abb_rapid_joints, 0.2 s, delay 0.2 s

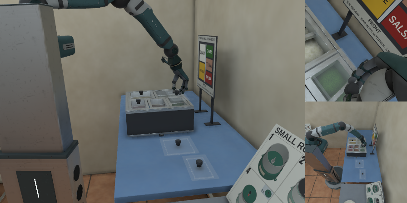R joints 60 75 65 20 8, 396 -547 987, -7 30 -95, 37 -88 -30, 19, tips 15 28 124, 24 63 125, 6 62 125. Torso joints 935. Base. Camera -856 -492 1326, 95 6 -30, 6 -100 -4
MoveAbsJ [60.2,75.4,64.9,20.1,8.2], vmax, fine, tool0;
g_MoveTo 18.9;
Set_thumb [15.2,28.3,124.4];
Set_index [24.2,62.9,125.0];
Set_middle [6.2,61.5,125.3];
Set_torso [935.1];
Set_base [0.0,0.0,0.0];

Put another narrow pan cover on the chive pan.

MoveAbsJ [60.3,77.8,63.4,18.7,8.2], vmax, fine, tool0;
g_MoveTo 4.1;
Set_thumb [15.4,43.0,120.4];
Set_index [22.4,57.7,123.6];
Set_middle [5.7,51.7,121.3];
Set_base [0.1,0.0,0.0];
